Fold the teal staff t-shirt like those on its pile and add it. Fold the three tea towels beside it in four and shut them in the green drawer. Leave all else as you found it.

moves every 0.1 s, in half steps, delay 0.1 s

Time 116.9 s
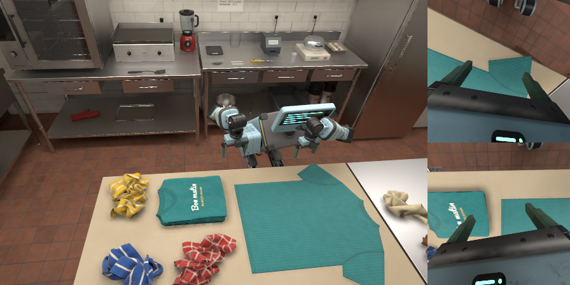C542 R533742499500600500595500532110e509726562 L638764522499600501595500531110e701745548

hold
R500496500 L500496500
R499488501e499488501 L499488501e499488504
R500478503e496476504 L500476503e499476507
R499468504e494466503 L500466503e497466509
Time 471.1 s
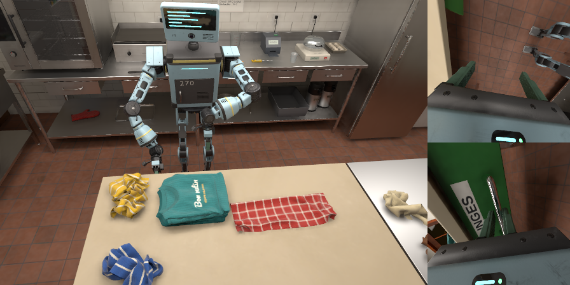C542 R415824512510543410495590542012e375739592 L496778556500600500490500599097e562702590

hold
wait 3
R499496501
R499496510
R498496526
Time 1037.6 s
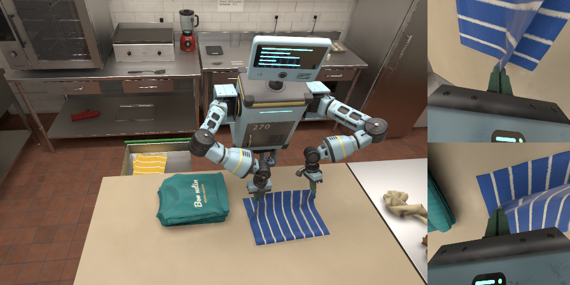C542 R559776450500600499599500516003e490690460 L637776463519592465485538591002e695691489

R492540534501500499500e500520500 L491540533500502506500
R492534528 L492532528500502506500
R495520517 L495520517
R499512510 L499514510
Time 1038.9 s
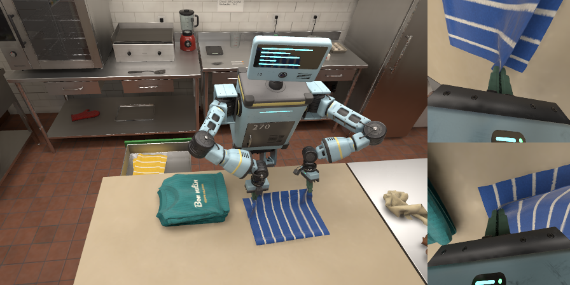C542 R558779454500600499599500517003e489692460 L636779467516592464485538591002e696694490

R507444460 L509444459500498494500e499454501
R510446457497500500500 L509446459500498494500e494454500
R510448454 L509446456
R510450454497500500500 L510448454500498497500
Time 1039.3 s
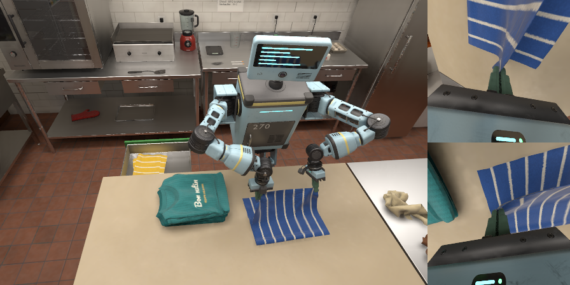C542 R560766445500600498599500517003e490685461 L638766458519592465485538591002e696684491

R510450452e511472500 L510450452500498494500
R509452450497498500500 L510452449
R510454449 L511454447500498497500
R511458447497500500500 L511456447498498496500
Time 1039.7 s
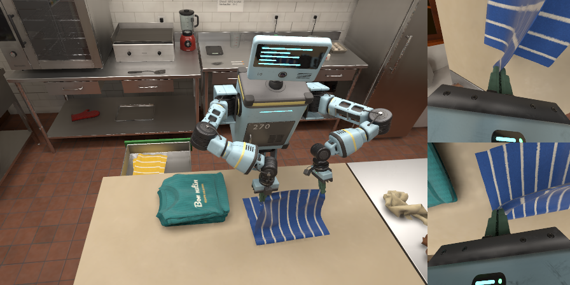C542 R562756434500600496598500517003e492679461 L640755447522591465485538591002e695678491

R511458445 L511460447500498494500
R511460445497500500500 L511460445
R513462443 L511462442500500497500e483480492
R513466440497500500500 L513464440498498496500
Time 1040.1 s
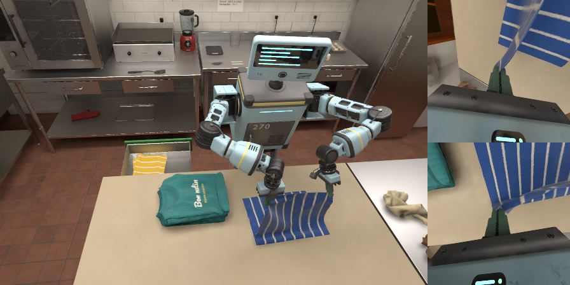C542 R564746422501600495598500517003e497677460 L643746435525591466485538591002e693674491

R511470442e535490495 L511468442498498496500
R509474453497500500500 L507474452500500497500
R506482467 L506482467
R505492483 L505492483
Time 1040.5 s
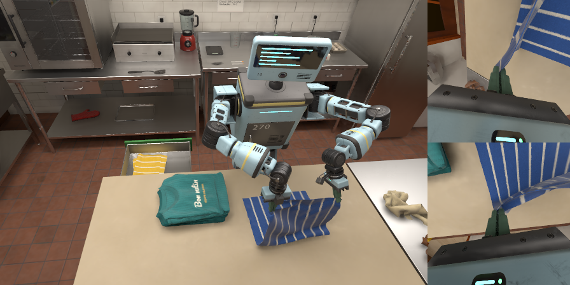C542 R566740410501600493599501517003e504676459 L645740423527590466485539591002e689671488

R501500496 L501498496
R497508509 L499508507
R495516517 L496516518
R494526527 L495528528
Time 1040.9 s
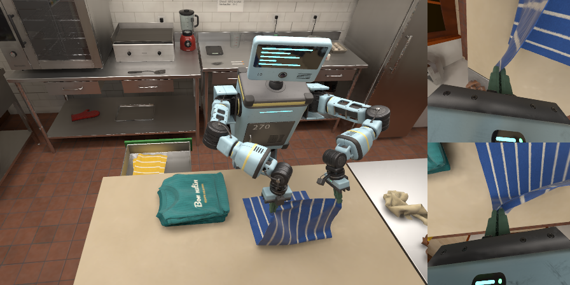C542 R566741410501600493599501517003e505676458 L645741423527590466485539591002e688671488

R492534534 L494536533
R492538537503500500500 L492538537500500503500
R492538537 L492536537
R492536537 L492538537
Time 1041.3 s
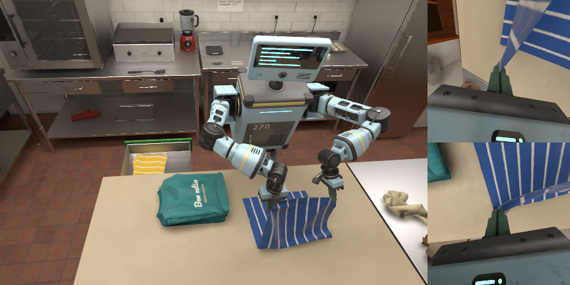C542 R565748418500600494599501517003e501678459 L643748430526590466485539591002e690674488

R492538537e483506503 L492540537501500501500e504510501
R492538537 L492538537500502503500
R492538537 L492536537
R492540537503500500500 L492540537
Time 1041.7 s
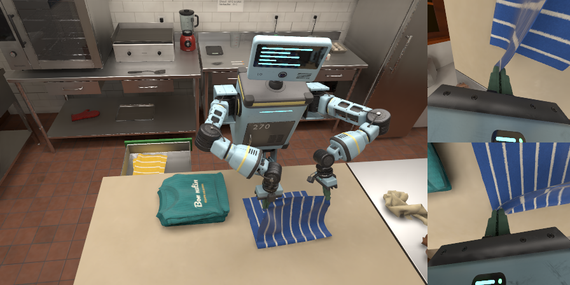C542 R563757426500600494599501517003e497680459 L642757439525591466485539591002e692677489

R492536534 L492538537500500503500
R492538534503498500500 L494538536
R492540537503498500500 L494538536500502503500
R492538537503500500500e494512500 L492538537500502506500
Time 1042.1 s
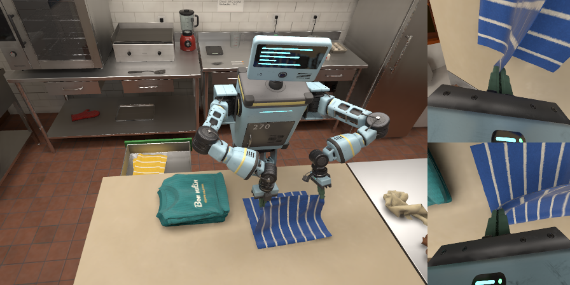C542 R562765434500600496598500518003e494684460 L640765447524591466485538591002e693682489

R494538536504500501500 L491538536500502506500
R494538536504500501500 L494540536500502503500
R494538536 L494540536499502504500e499522499
R491538536503500500500 L491538536e501522499
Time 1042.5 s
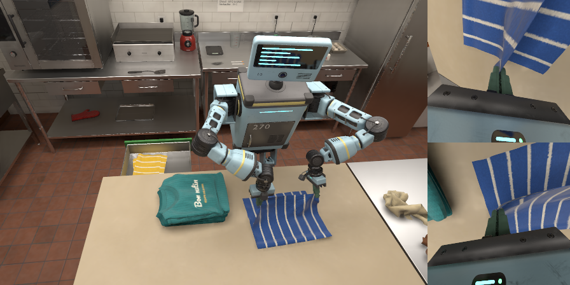C542 R560774442500600498599501517003e493688460 L639774455520592465485538591002e695688489

R492538537 L491538536499502504500e501528501
R492538537503500500500 L491538536500502506500
R492536534 L492536534500502506500
R492532528 L495532528
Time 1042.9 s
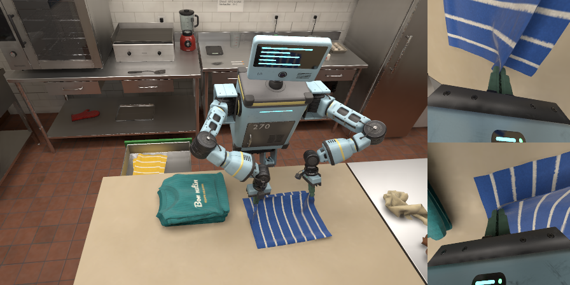C542 R558782450499600500599501517003e492692460 L637782463516592464485538591002e695693489

R495520520 L496520518500502503500
R497510509 L496510510
hold
hold
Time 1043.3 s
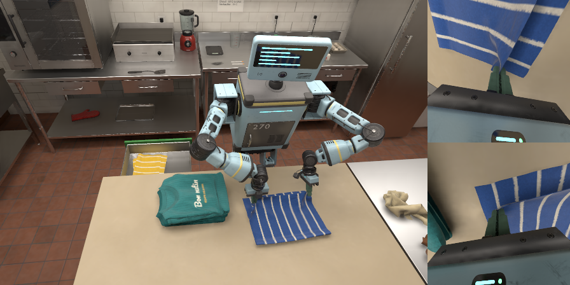C542 R558786454499600500599501517003e491695460 L636786467514592464485538591002e695697490

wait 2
R499504504 L502504504
R499508507 L502510507
R499512510499500499500 L500516511499498499500
R497514511 L499518513
